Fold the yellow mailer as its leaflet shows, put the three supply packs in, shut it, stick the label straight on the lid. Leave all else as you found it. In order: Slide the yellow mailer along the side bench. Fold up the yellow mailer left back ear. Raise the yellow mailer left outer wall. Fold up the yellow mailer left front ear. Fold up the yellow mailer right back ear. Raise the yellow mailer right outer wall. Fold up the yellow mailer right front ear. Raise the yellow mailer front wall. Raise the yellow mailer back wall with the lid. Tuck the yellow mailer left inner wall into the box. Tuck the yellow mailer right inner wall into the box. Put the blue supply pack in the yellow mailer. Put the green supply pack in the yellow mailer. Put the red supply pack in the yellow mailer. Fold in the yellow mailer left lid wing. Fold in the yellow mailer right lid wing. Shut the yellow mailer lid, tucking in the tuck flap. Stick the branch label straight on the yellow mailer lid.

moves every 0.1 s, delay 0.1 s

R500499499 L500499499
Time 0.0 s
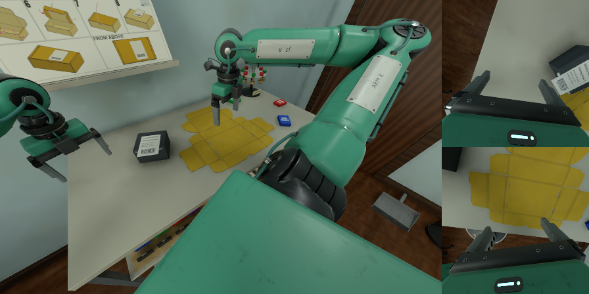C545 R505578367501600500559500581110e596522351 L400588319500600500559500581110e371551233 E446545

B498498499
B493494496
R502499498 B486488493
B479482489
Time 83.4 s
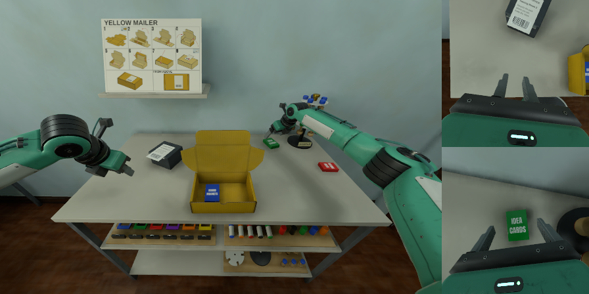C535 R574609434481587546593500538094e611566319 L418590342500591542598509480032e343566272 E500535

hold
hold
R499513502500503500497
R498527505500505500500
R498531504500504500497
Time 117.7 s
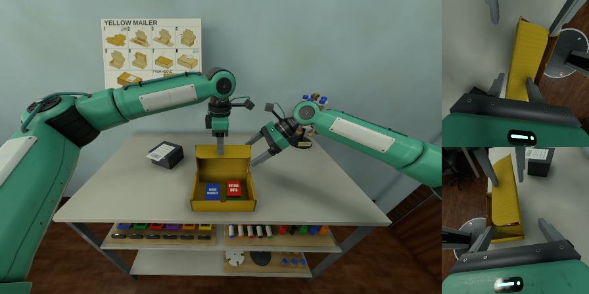C535 R526581357430571500500500600100e635561300 L497577358500600500500500400048e411536328 E500535

R501535473500500476496
R492551470500500472500e486487515
R493553473500500475500
R497550483500500485500
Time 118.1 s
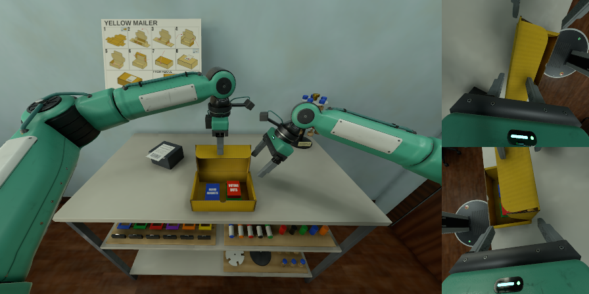C535 R529591348454589500500500600096e634556301 L497576358500600500500500400048e411536328 E500535

R499544493
R500527498500500499500
hold
hold
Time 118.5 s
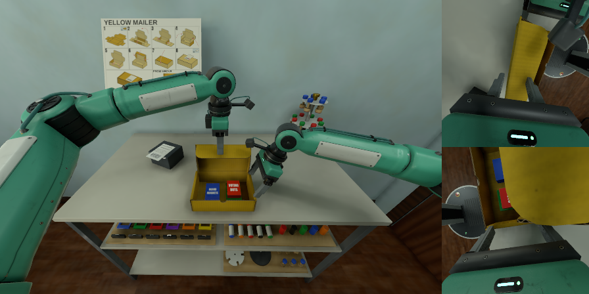C535 R529608344465594500500500600096e631559304 L497576358500600500500500400048e411536328 E500535

hold
L499510490e496502500
L500517479e491505499
L500521474e492508500
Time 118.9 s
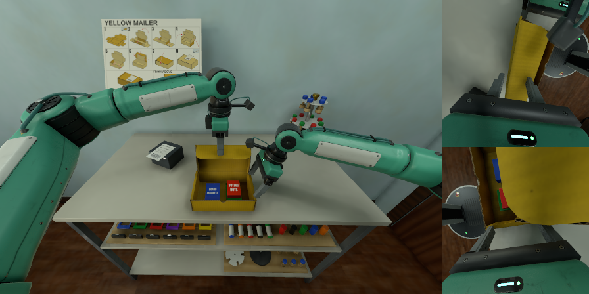C535 R529608344465594500500500600096e631559304 L497578356500600500500500400048e410536328 E500535

L500523476
L499524478502500500500
L499525481504500500497
L499522486509500500508
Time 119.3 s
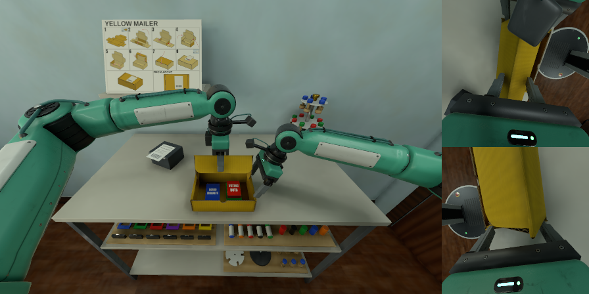C535 R529608344465594500500500600096e631559304 L498586346500600502500502400049e407539328 E500535

L500519491514500500510
L500518494516500500490
L499517494516500500490
L499518495516500500500
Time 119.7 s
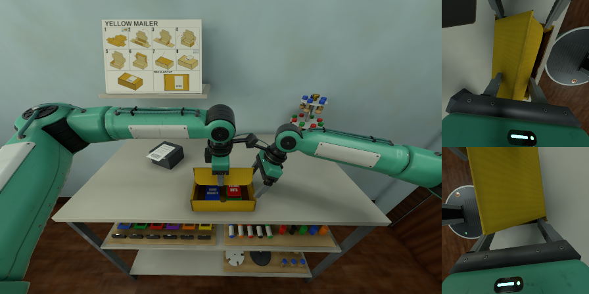C535 R529608344465594500500500600096e631559304 L498594341500598520500520402058e405540328 E500535

L499518496515500500497e503500501
L499516495512500500500e504499501
L499513493507500500500
L499509495503500500508
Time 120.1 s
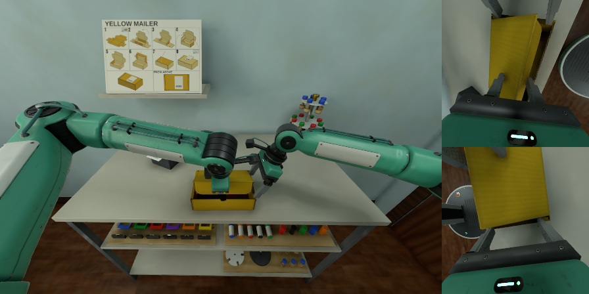C535 R529608344465594500500500600096e631559304 L497600339500591541500541409049e407539328 E500535

L499504498501500500490
hold
L499501500499500500504
hold
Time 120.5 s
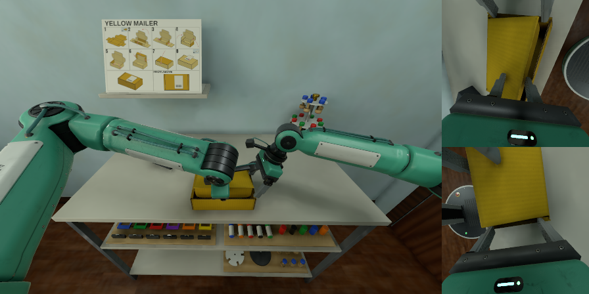C535 R529608344465594500500500600096e631559304 L497602337500590544499544410043e407539328 E500535

hold
L500500501500499499497
hold
L500500501501500500500
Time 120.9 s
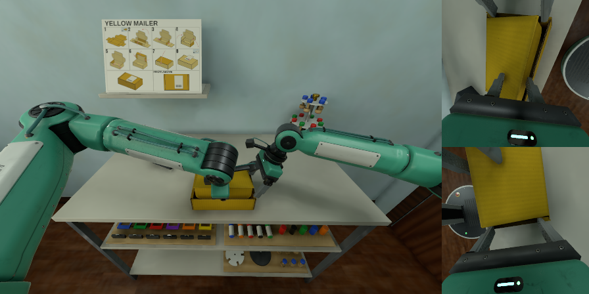C535 R529608344465594500500500600096e631559304 L497603337500590543500543410048e407540328 E500535

hold
L499500501500500500500
hold
L499500500499500500503
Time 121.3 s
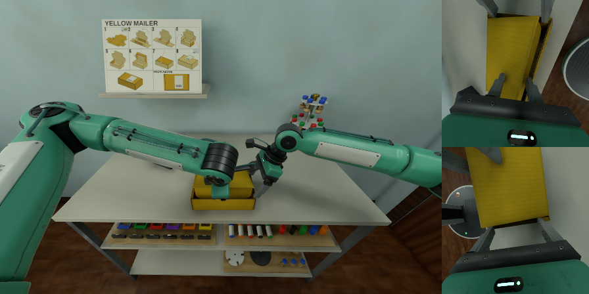C535 R529608344465594500500500600096e631559304 L497603337500590543500543410047e407539328 E500535

L500500498494500500500
L500501496488500500500
L500502493484500500500
L500503492484500500500
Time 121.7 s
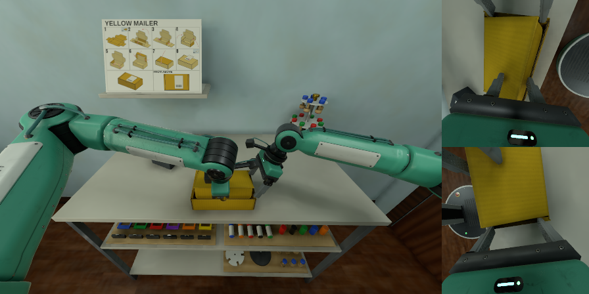C535 R529608344465594500500500600096e631559304 L498603336500594535500535406051e407541328 E500535

L500504491484500499500
L499505491484500499500
L499507491487500500500
L499509493491500500500
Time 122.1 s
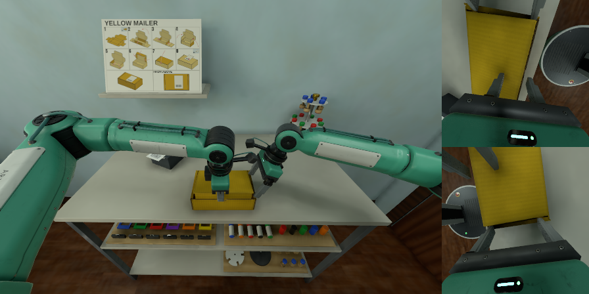C535 R529608344465594500500500600096e631559304 L498604333500599512500512401050e405545329 E500535

L500511494494500500500
L500511495495500500500
L500507496
L499503498
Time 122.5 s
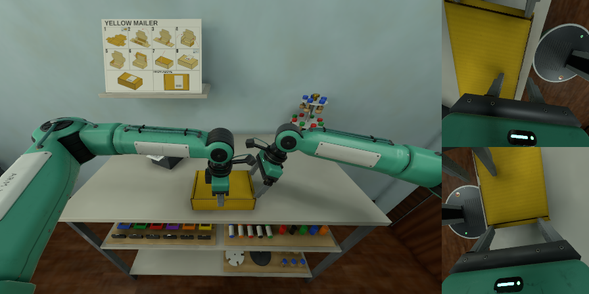C535 R529608344465594500500500600096e631559304 L498608330500600501500501400050e405550330 E500535

hold
hold
R500487504 L499484498e499488498
R500471508 L496468500500500500500
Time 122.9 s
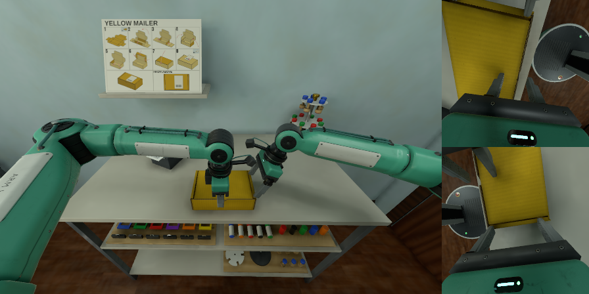C535 R529608344466594500500500600096e631559304 L497608330500600501500501400050e405550329 E500535

R499473505 L478470509507503498500
R499488500 L457484517515506497500
R498497499 L447492521519507496500
L447493522519507496497
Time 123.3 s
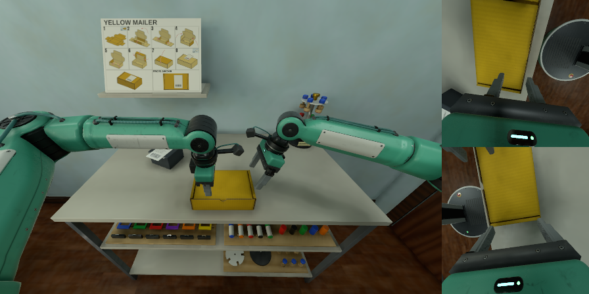C535 R529599346466594500500500600096e630556305 L485598335504599515494515401050e394543324 E500535

L448493523519507496500e441506461
L448494523519507496500e442509455
L448493522519507496500
L448493522519507496496
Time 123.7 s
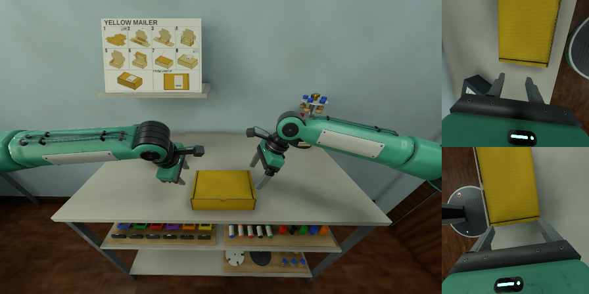C535 R529599346466594500500500600096e630556305 L463596345513590541486543411047e368546307 E500535

L448493522519507497500
L448493522519507497500
L448493522520507496500
L448493522520507496500
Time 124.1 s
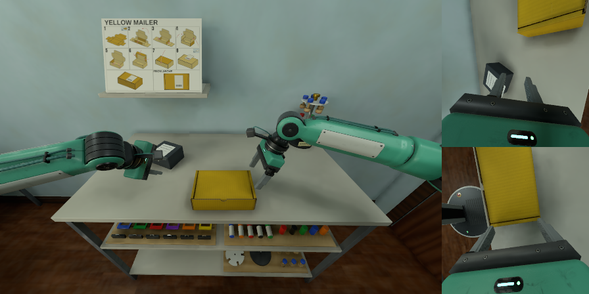C535 R529599346466594500500500600096e631556305 L441593356524574563480567428043e348555282 E500535

L448493522519507496500
L452493521518507496497
L470496512512504498500
L490498503
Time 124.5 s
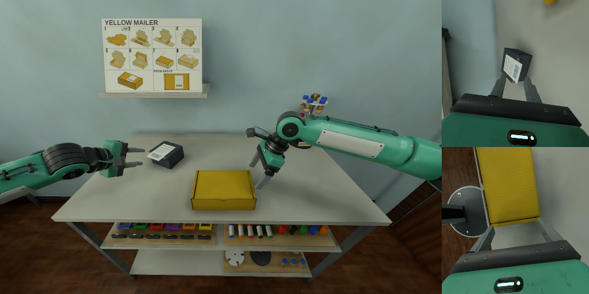C535 R529599346466594500500500600096e631556305 L420590365534554577478584451040e338561257 E500535

hold
hold
L502499499
hold
